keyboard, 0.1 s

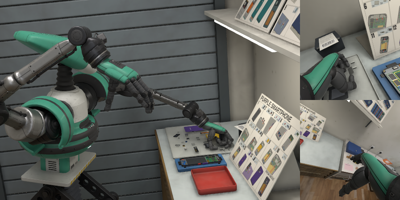R -88 349 1201, 0 100 0, 97 0 -25, 96, tips 15 -12 123, 21 106 124, 4 106 125, -13 107 122, -28 104 102. L 242 799 1948, 6 92 -38, -99 2 -12, 16, tips 17 -25 107, 17 -69 108, 6 -43 74, -10 -40 66, -22 -39 60. Base. Camera 1650, -2 27 96, 100 9 0

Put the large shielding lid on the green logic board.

L> x8
